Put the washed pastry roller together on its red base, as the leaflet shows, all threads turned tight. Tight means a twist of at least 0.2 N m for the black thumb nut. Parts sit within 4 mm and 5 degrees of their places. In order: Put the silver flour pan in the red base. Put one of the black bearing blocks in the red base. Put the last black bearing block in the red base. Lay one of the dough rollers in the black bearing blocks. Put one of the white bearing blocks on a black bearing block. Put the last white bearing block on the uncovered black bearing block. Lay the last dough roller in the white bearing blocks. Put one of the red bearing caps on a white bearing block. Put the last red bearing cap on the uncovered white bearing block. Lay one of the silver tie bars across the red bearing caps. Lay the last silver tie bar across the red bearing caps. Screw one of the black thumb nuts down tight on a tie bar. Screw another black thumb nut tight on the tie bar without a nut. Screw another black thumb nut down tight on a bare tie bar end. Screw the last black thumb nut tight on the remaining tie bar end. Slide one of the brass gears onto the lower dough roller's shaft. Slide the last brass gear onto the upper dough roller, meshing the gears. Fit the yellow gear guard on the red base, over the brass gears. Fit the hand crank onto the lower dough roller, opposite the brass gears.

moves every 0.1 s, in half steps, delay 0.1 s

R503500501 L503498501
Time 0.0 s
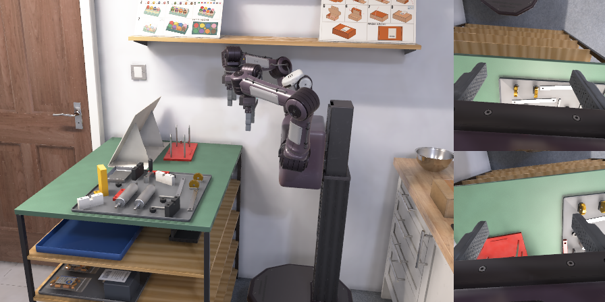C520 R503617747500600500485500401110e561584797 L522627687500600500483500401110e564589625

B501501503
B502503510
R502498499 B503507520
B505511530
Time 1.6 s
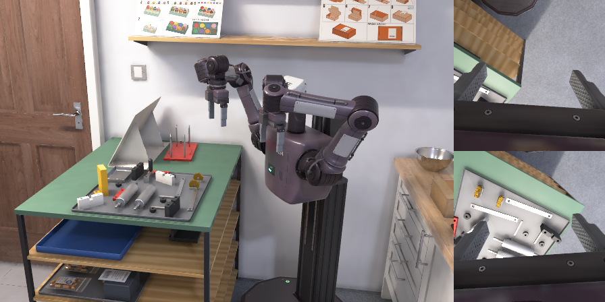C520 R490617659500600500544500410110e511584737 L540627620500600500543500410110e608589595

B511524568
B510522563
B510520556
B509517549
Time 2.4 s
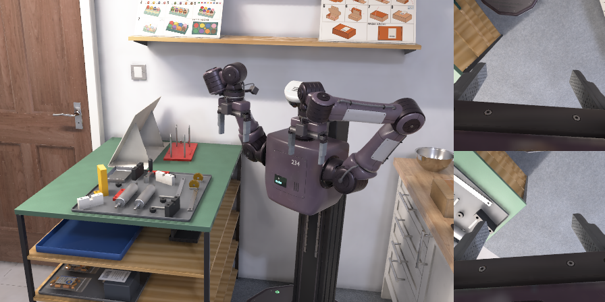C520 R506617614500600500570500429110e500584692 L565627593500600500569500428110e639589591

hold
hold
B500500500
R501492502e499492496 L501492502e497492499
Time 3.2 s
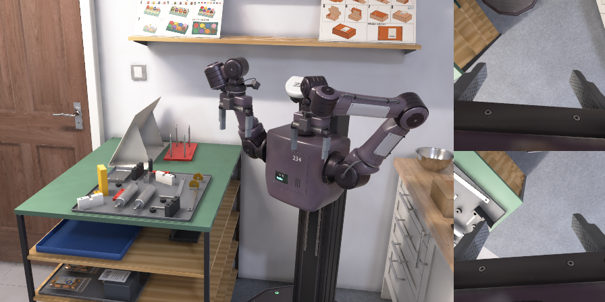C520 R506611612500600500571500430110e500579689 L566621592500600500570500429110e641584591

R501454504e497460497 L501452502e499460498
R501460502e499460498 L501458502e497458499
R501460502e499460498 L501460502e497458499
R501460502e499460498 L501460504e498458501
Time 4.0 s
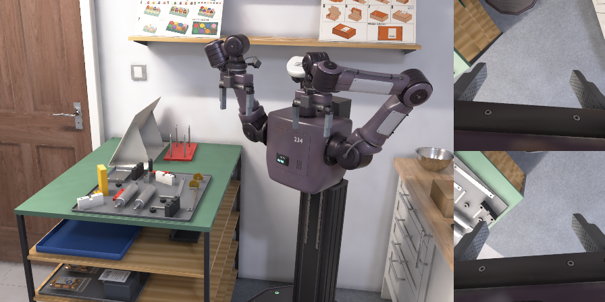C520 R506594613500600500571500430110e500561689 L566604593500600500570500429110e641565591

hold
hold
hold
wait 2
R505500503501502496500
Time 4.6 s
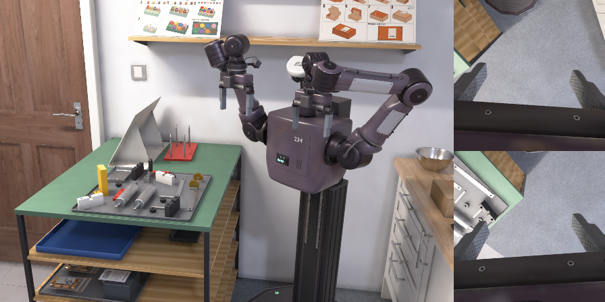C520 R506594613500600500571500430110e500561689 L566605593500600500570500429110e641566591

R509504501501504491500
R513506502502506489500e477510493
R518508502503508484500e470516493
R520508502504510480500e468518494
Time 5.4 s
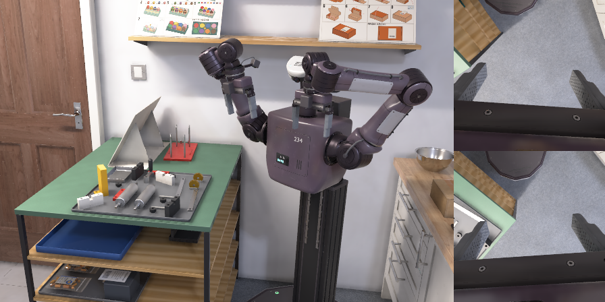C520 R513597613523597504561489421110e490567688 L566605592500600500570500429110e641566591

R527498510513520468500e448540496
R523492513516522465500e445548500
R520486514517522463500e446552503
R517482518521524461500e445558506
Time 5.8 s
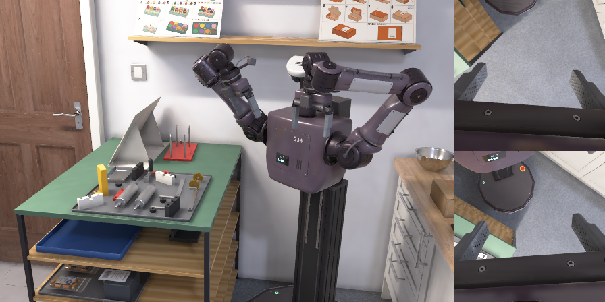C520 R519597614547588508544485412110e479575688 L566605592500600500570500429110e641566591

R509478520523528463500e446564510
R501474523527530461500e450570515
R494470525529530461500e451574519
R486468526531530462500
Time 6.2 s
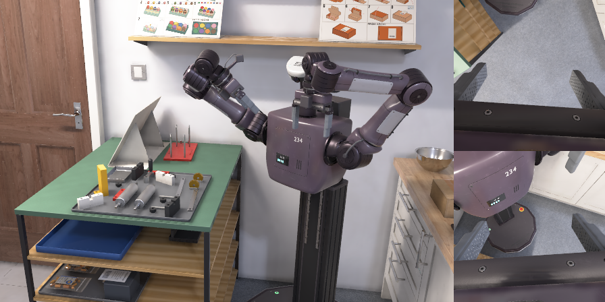C520 R521592618572568510521492403110e467589691 L566605593500600500570500429110e641566591

R477468527536532463500
R467470528540534461500
R461474528540534463500
R455478530543534464500
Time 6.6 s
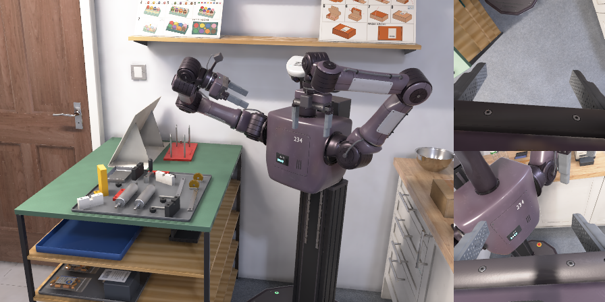C520 R515585624591542504497517402110e459605698 L566604593500600500570500429110e641566591

R451482529547534465500
R449486530550534466500
R451494529552536468500
R452500527555536469500
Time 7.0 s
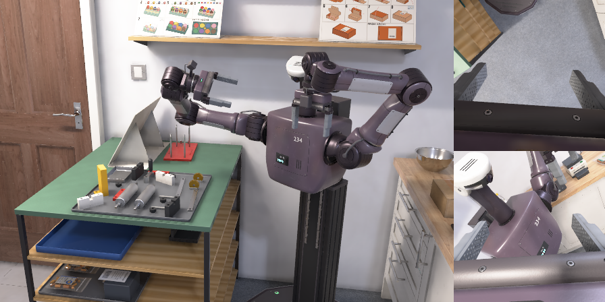C520 R504581630598517489481554418110e457621710 L566604593500600500570500429110e641566591

R453506524556536471500
R456512521558536472500e527532567
R462518519561538473500e531524566 Le495498497
R467526513563538473500e537508566
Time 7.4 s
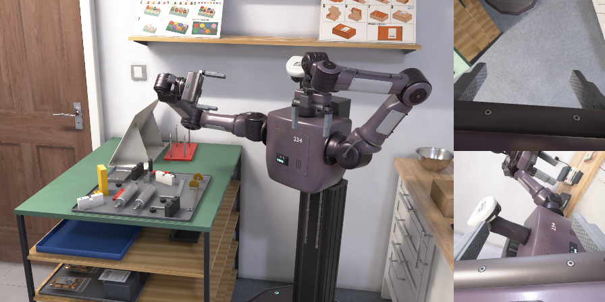C520 R492583635594505466480588456110e462630726 L566604593500600500570500429110e641567591

R467534509563540474500e541490564
R467544503562542477500e541482558
R466554499563544479500e544470555
R461566496563546481500e544460549
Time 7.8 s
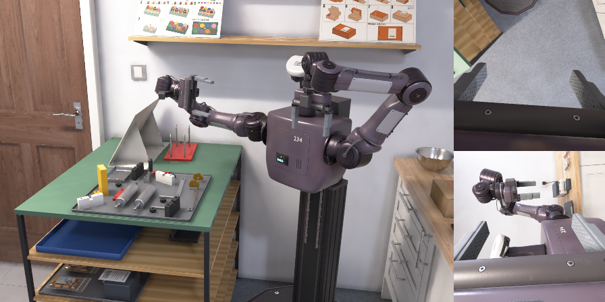C520 R484590637580510441494599508110e471630741 L566604593500600500570500429110e641566591

R455576498562548483500e544450542
R453586503561548486500e545440533
R453590510558548491500e544434525
R453594518559546495500e538428513
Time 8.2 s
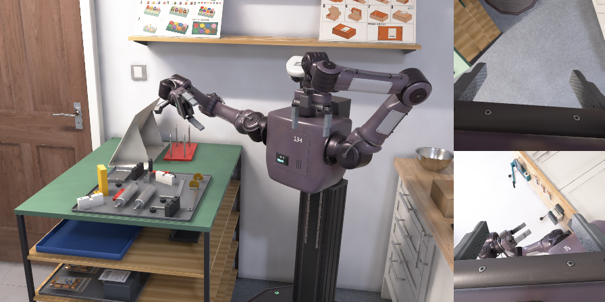C520 R473607636558533425519584551110e480619750 L566604593500600500570500429110e641566591

R454594526558542497500e532424500
R458588533558540502500e528422490
R465582539556536504500e526424483
R470574544553532506500e521428476
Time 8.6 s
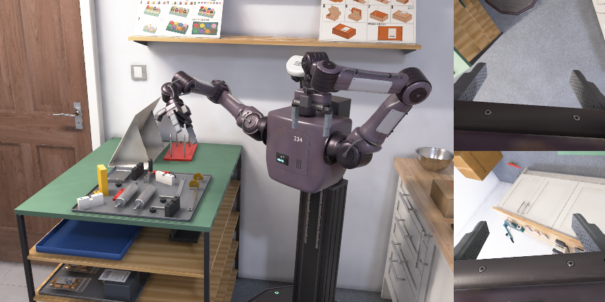C520 R462628642534564432542554572110e488603751 L566604593500600500570500429110e641566591

R476564548551530506500e518434471
R481554549547526509500e514440466
R482546548544522511500e511446463
R486536545541518509500e506450460
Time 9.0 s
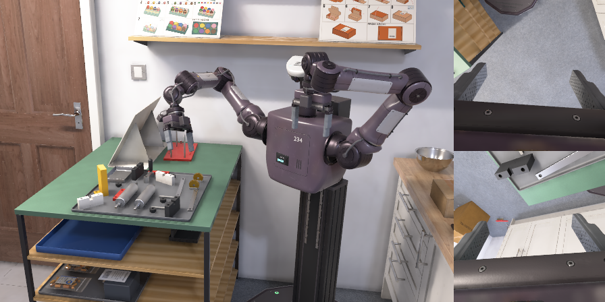C520 R455644652517588456558527577110e492589745 L566604593500600500570500429110e641566591

R489530542537516509500e504456461
R492524539532514508500e504464463
R495516535528510509500e503470465
R497512528526508508500e500474468
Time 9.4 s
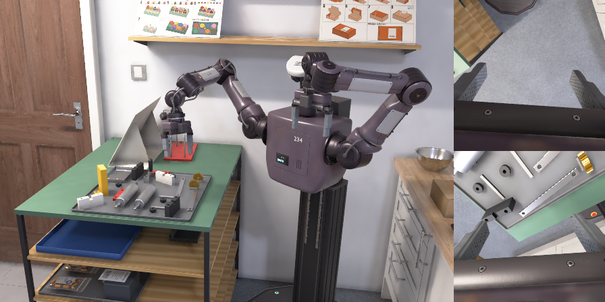C520 R452651661507598481567510574110e493580737 L566604593500600500570500429110e641566591

R498510524521506506500e499478471
R498506520516504505500e499484477
R501502515511502502500
R501500508507502502500
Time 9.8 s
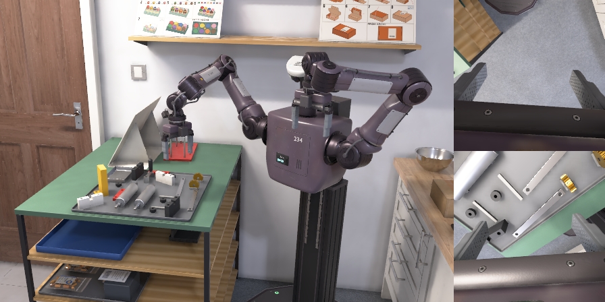C520 R451653667501600497570501572110e493575731 L566604593500600500570500429110e641566591

hold
hold
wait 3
R504498501
hold
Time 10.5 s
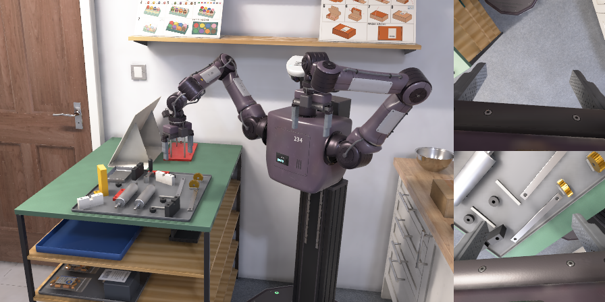C520 R451654668500600500571500571110e494574730 L566604593500600500570500429110e641566591

R504498501
hold
hold
R499488504500498500500
R494478508500492500500
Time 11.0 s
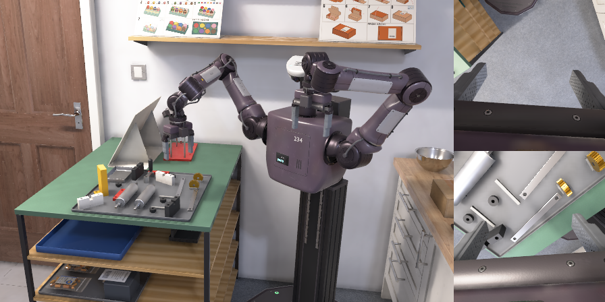C520 R451654668500600500571500571110e494574730 L566604593500600500570500429110e641566591

R482474521500482500500
R467478534498468501500
R451490548498454501500
R438502559501444502500
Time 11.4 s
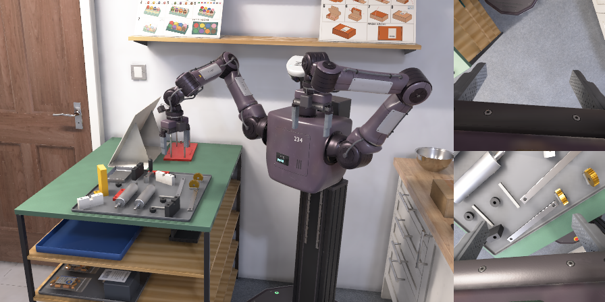C520 R446649672500600500560500580110e497572730 L566604593500600500570500429110e641566591

R431512559501438502500e487500486
R432518555500438500500e475510487
R433524552500438500500e473508482
R432526548501436502500e466510482
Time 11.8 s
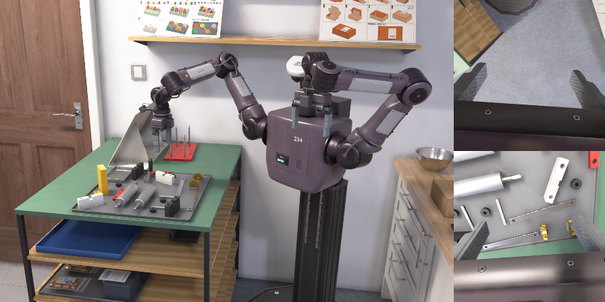C520 R429652686501600499512501599110e493572726 L566604593500600500570500429110e641566591

R434526543501436502500e460516482
R435530539501438502500e457522479
R433532533501438502500e456524475
R433532527501438502500e452528470
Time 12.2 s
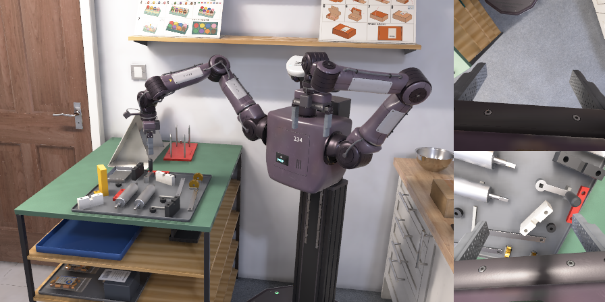C520 R416658694501600500470500595110e486575723 L566604593500600500570500429110e641566591

R433534520501438502500e452530465
R436536515501438502500
R434536512498438501500
R434536510498438501500
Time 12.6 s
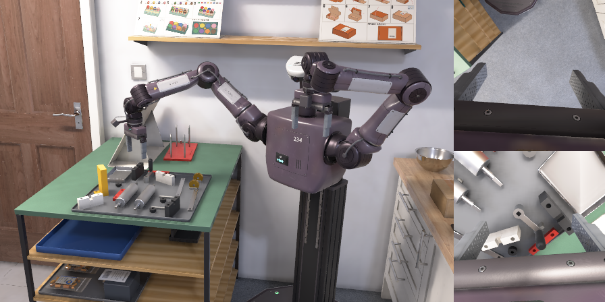C520 R400666699500600500429500571110e476581715 L566604593500600500570500429110e641566591

R436538505501440502500
R439536501501442502500
R449532498499452503500
R458526495499464503500
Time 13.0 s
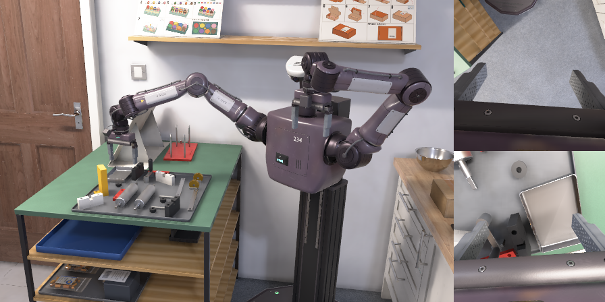C520 R385675701501600500405501531110e466590703 L566604593500600500570500429110e641566591

R471518495499476503500
R484512495499488503500
R495504497500496500500
hold
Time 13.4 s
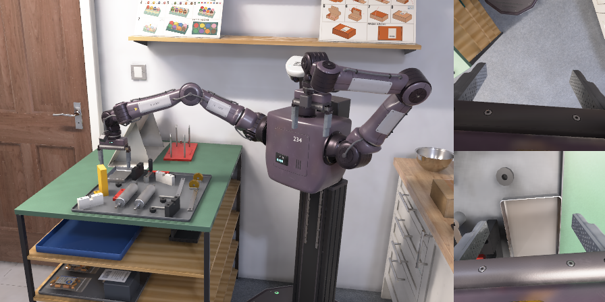C520 R377680700500600500401500512110e462598699 L566604593500600500570500429110e641566591

hold
hold
hold
R503506503
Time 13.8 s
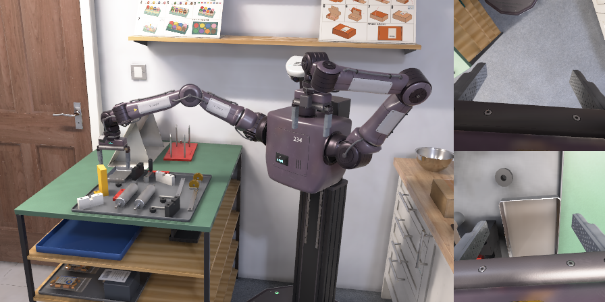C520 R377680700500600500401500511110e462599699 L566604593500600500570500429110e641566591

R504516505499502503500
R502530506
R502540506500502500500
R503542503500502500500
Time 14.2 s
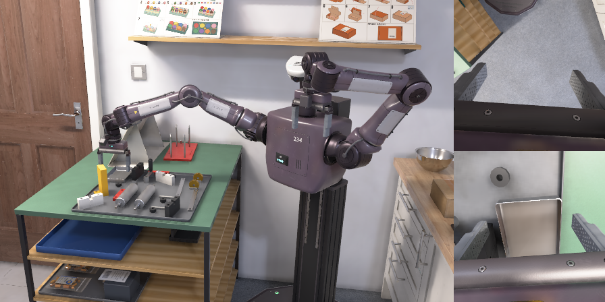C520 R377685701499600500401500513110e461600700 L566604593500600500570500429110e641566591

R504534501
R504524501
R504514501500500500460
R504506499500500500460
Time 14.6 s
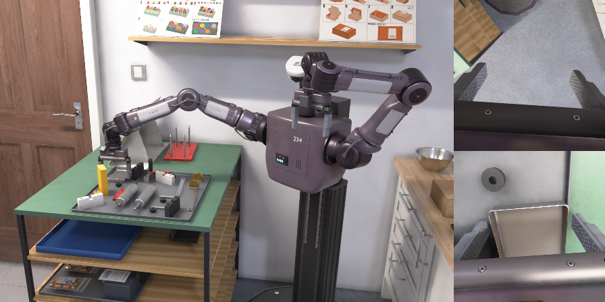C520 R377693702500600500401500513110e460604701 L566604593500600500570500429110e641566591

R504502499500500500460
hold
R503498501
R503498501500500500460
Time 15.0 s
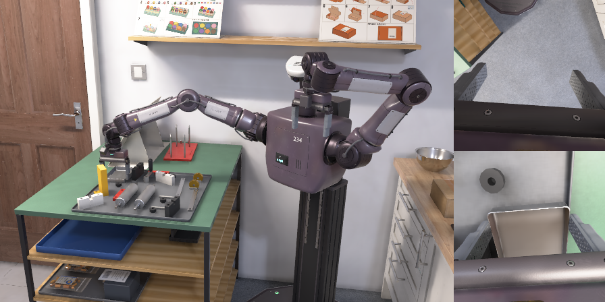C520 R377694701500600500401500513099e459604701 L566604593500600500570500429110e641566591

R502498499500500500490
R502498499501500502490
R504498499499500503490
R504498501500500500500
hold
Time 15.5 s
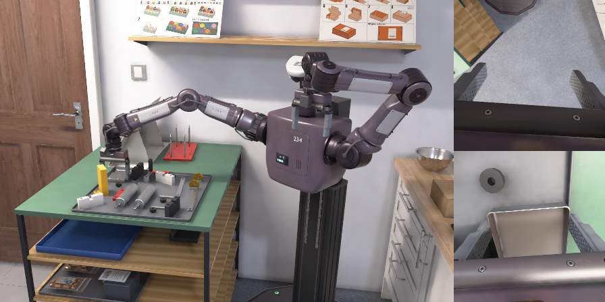C520 R377693701499600500401499513099e460604701 L566604593500600500570500429110e641566591

hold
hold
hold
R502486499
R502472499
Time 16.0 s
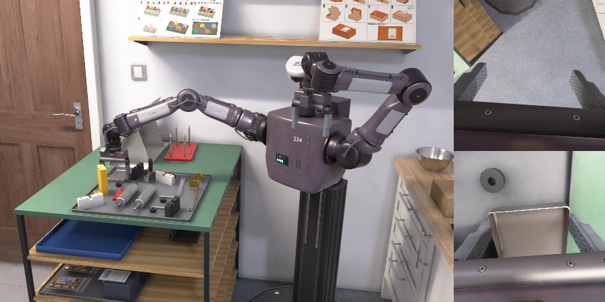C520 R377694701500600500401500513099e460604701 L566604593500600500570500429110e641566591

R504446501
R508424499501504502500
R517408501500516500500
R528404501500528500500
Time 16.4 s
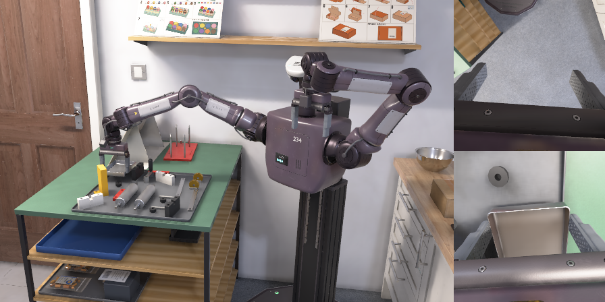C520 R377683701499600500401499515099e462599701 L566604593500600500570500429110e641566591

R539406504500544500500
R549412509499556498500
R553426512499560498500
R554440516501562497500e530468520
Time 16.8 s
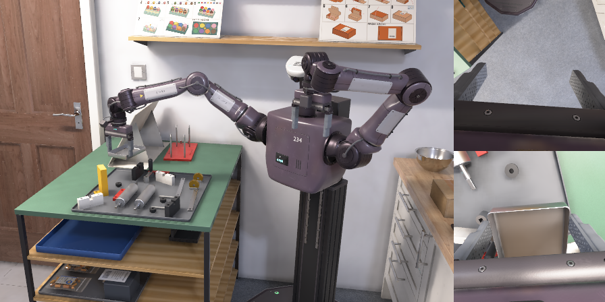C520 R385663702499600499411499545099e469586703 L566604593500600500570500429110e641566591

R553450520501564497500e525476525
R552456523501564497500
R553462526501564497500
R553468531500564500500
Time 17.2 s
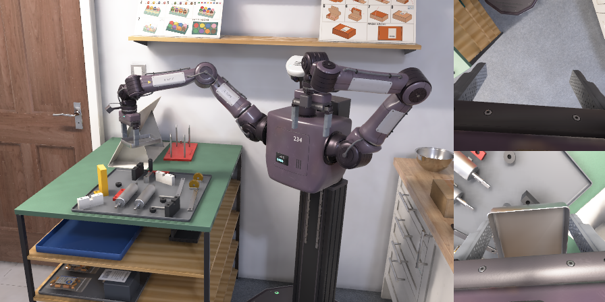C520 R396652707499600499442500581099e477579710 L566604593500600500570500429110e641566591

R552472535500562500500
R551474538501562497500e533486529
R548478543501564497500e539480521
R548480547499564498500e538484525
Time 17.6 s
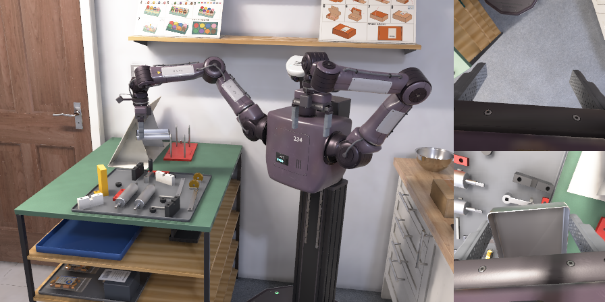C520 R406646715499600499487500599099e485575720 L566604593500600500570500429110e641566591

R548482554499562498500e537488528
R546486562502562499500e537488523
R544488568502562499500e535490522
R543492572499562498500e532492519
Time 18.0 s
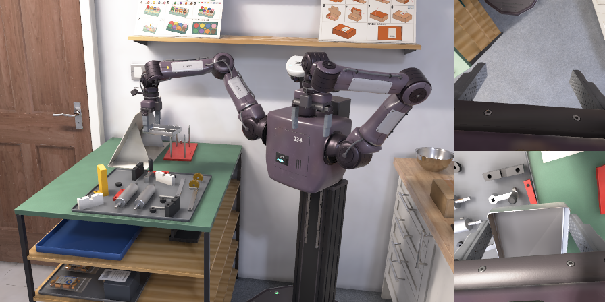C520 R416642727499600500536501593099e494572727 L566604593500600500570500429110e641566591

R542494581499562498500e530496520
R540496588500560500500e525502523
R540500592502560499500e520502516
R538504595502558499500e511506515
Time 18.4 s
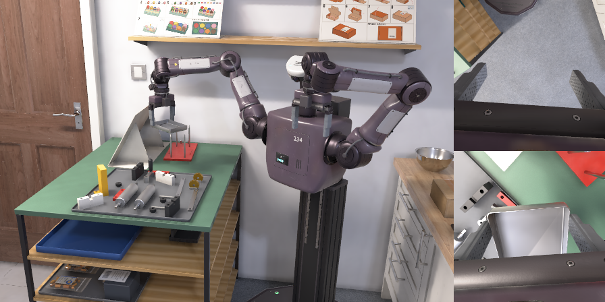C520 R425642745499600499575501566099e501571733 L566604593500600500570500429110e641566591

R534506596500554500500e504506513
R531508597500550500500e498508511
R528512600500544500500e488516515
R525516599500538500500
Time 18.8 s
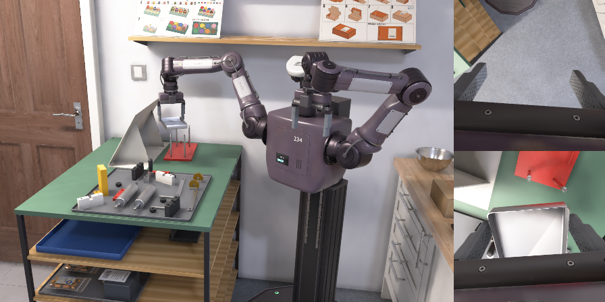C520 R432643767500600500596500529099e504573736 L566604593500600500570500429110e641566591

R522518598502534499500
R520520597502528499500
R515524594500518500500
R510526585500512500500
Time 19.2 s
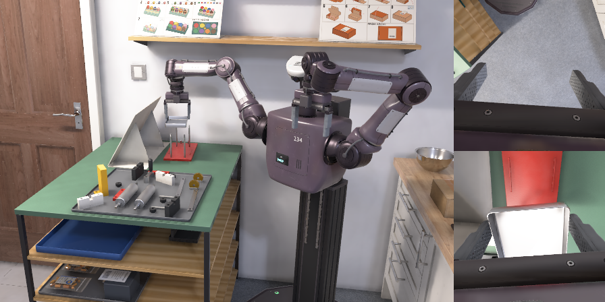C520 R436648789500600500600500502099e498579740 L566604593500600500570500429110e641566591

R507524570
R503520554
R501512535
R503506520
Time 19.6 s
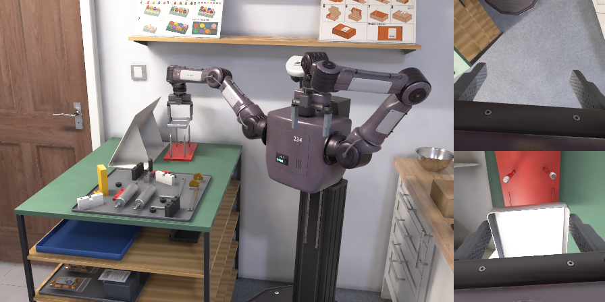C520 R437654805500600499600500497099e489589743 L566604593500600500570500429110e641566591

hold
hold
R504498499
hold
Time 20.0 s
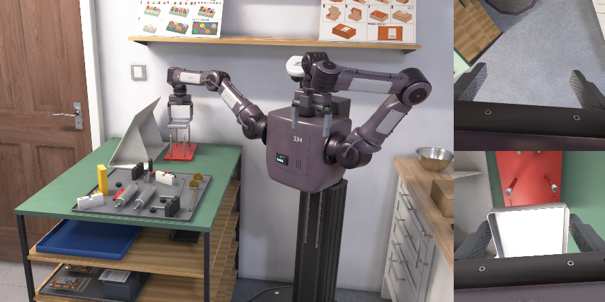C520 R437655808500600500600500497099e487592744 L566604593500600500570500429110e641566590

hold
hold
R508508497
R511520496501502502500
R510538499
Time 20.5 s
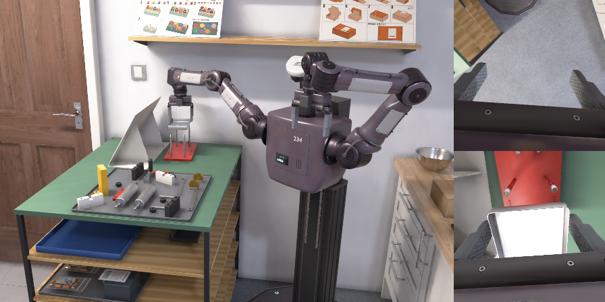C520 R437657808500600500600500497099e488592744 L566604593500600500570500429110e641566591

R506552500
R504564499
R502568499
R504568499
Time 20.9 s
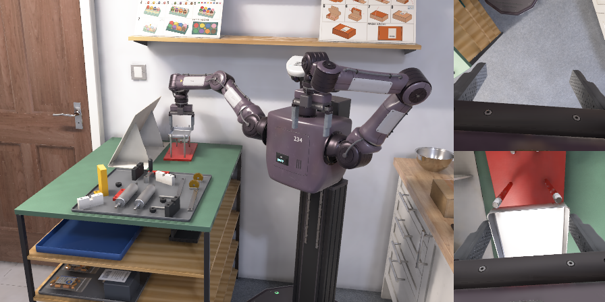C520 R438672808499600500600501496099e493596751 L566604593500600500570500429110e641566591

R504564499
R504558499
R504550499
R503540497
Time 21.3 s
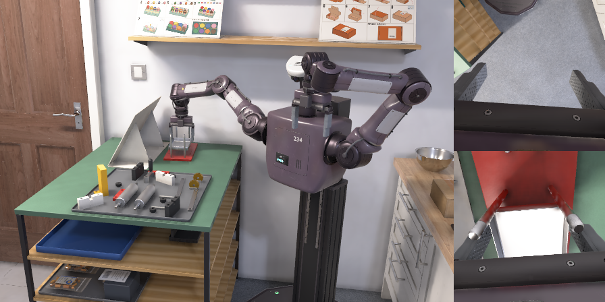C520 R438684808499600500600501496099e494601754 L566604593500600500570500429110e641566591

R504526499
R503516501
R504512499
hold
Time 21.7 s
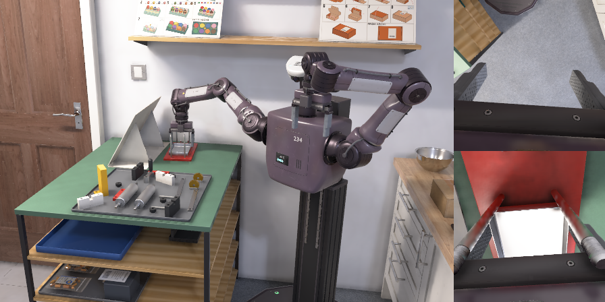C520 R438691808499600500600501496099e495604756 L566604593500600500570500429110e641566591

hold
R503498501
hold
R502500499500500500511
hold
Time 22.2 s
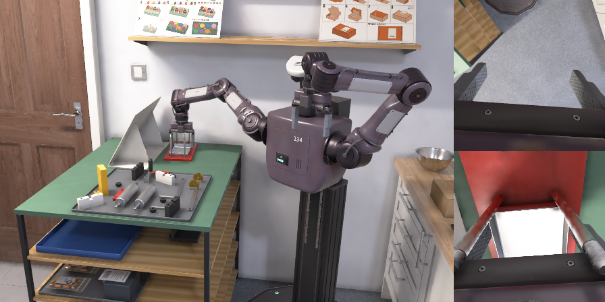C520 R438691808500600500600500496099e495604756 L566604593500600500570500429110e641566591

hold
hold
R503496501
R503484501
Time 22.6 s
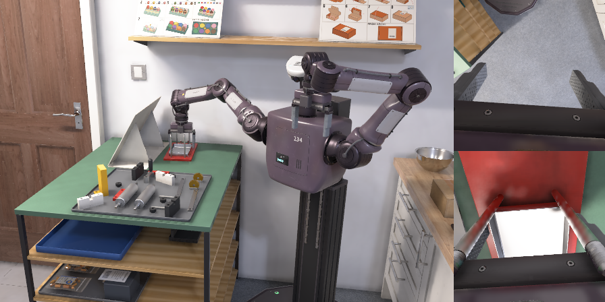C520 R438691808500600500600500496110e495605756 L566604593500600500570500429110e641566591

R504470499
R504448492
R502430487
R501428477
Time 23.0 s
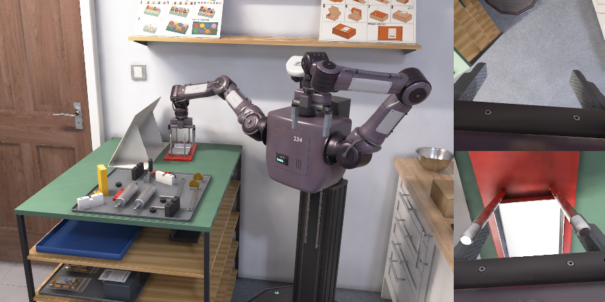C520 R438683807500600500600500496110e495601755 L566604593500600500570500429110e641566591

R499436465
R497446454500496500500
R498452444500490500500
R497456427498484501500e526452478
